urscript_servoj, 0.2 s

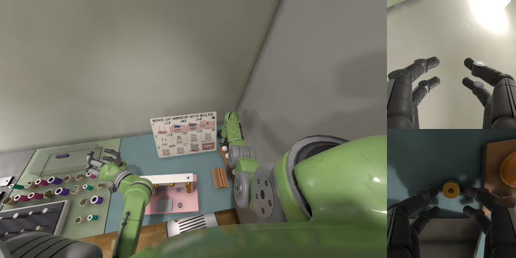R joints 22 14 31 33 156 95 -45, 525 -362 805, 1 7 -100, -99 12 0, 39, tips 19 -28 146, 18 27 147, -18 27 147, -18 -28 147. L joints -25 -46 24 131 81 81 88, 410 295 1163, 76 64 -9, -40 57 72, 38, tips 18 27 147, 18 -27 147, -18 -27 147, -18 27 147. Torso joints 824. Base. Camera 102 -20 1660, 55 -16 -82, -27 -96 0
servoj([0.3920, 0.2462, 0.5407, 0.5797, 2.7145, 1.6559, -0.7882]) # right
rq_move(176) # right
set_thumb([0.019, -0.028, 0.146]) # right
set_index([0.018, 0.027, 0.147]) # right
set_middle([-0.018, 0.027, 0.147]) # right
set_ring([-0.018, -0.028, 0.147]) # right
servoj([-0.4343, -0.7958, 0.4150, 2.2783, 1.4065, 1.4150, 1.5446]) # left
rq_move(179) # left
set_thumb([0.018, 0.027, 0.147]) # left
set_index([0.018, -0.027, 0.147]) # left
set_middle([-0.018, -0.027, 0.147]) # left
set_ring([-0.018, 0.027, 0.147]) # left
set_torso([0.824])
set_base([0.000, 0.000, 0.0000])

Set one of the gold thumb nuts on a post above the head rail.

servoj([0.3901, 0.2529, 0.5249, 0.5759, 2.7233, 1.6349, -0.7782]) # right
rq_move(199) # right
set_thumb([0.019, -0.020, 0.146]) # right
set_index([0.018, 0.018, 0.147]) # right
set_middle([-0.018, 0.018, 0.147]) # right
set_ring([-0.018, -0.020, 0.147]) # right
rq_move(178) # left
set_middle([-0.018, -0.028, 0.147]) # left
set_ring([-0.018, 0.028, 0.147]) # left
